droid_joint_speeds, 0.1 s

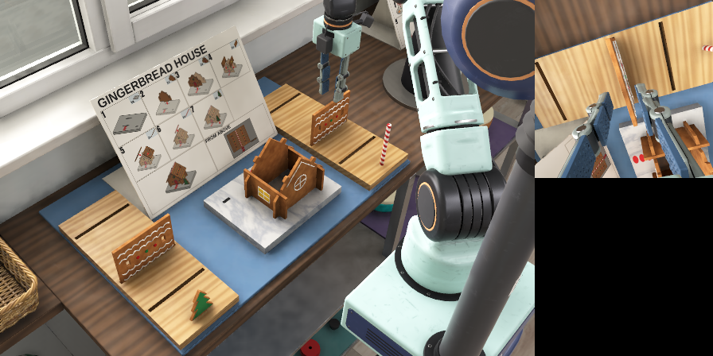R joints 38 48 7 76 -7 56 -117, 529 -331 171, 0 0 -100, -100 3 0, 34. Torso joints 427. Base. Camera -178 627 1052, 49 -51 -71, -72 -70 0

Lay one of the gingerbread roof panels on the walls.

[0.06, -0.01, 0.04, 0.04, 0.03, -0.06, -0.08, 0.75, 0.000, 0.000, 0.000, 0.00]
